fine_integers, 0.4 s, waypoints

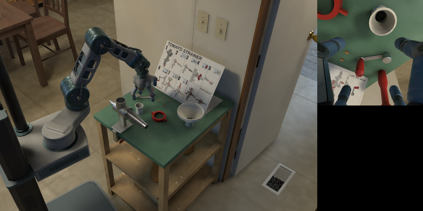R 611 122 884, 22 24 -94, -7 97 23, 128, tips 0 -73 158, 73 0 158, 0 74 157, -73 0 158. Base. Camera -181 -1088 2031, 45 61 -66, 81 -59 0
61093,12193,88384,-583,28872,3519,12824,0,-7339,15778,7307,0,15751,0,7384,15740,-7326,0,15772,0,0,0

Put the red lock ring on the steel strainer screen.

61225,-405,89850,-1194,24763,8004,12902,0,-7366,15775,7370,0,15742,0,7445,15732,-7376,0,15753,4,-1,4
